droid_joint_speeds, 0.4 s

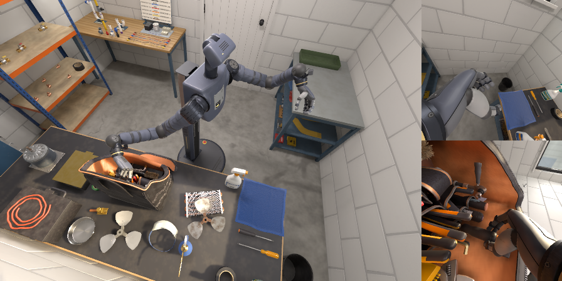R joints -38 9 121 99 92 -88 -123, -83 -685 330, 19 -84 -51, 97 23 -1, 22, tips 15 27 124, 23 64 126, 6 64 125, -10 43 56, -22 42 51. L joints 65 33 -25 105 62 -94 84, 586 128 538, 8 -76 -65, -93 -28 22, 49, tips 15 -15 124, 21 -79 125, 4 -79 126, -12 -80 122, -27 -82 109. Torso joints 758. Base. Camera 447 -746 1250, -24 49 -84, 86 50 5

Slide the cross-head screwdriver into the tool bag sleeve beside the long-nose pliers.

[-0.21, 0.16, -0.11, -0.48, 0.27, -0.27, -0.45, 0.92, 0.000, 0.000, 0.000, 0.000, 0.000, 0.000, 0.000, 0.000, 0.000, 0.000, 0.000, 0.000, 0.000, 0.000, 0.000, 0.00, 0.00, 0.00, 0.00, 0.00, 0.00, 0.00, 0.49, 0.000, 0.000, 0.000, 0.000, 0.000, 0.000, 0.000, 0.000, 0.000, 0.000, 0.000, 0.000, 0.000, 0.000, 0.000, 0.000, 0.000, 0.000, 0.000]
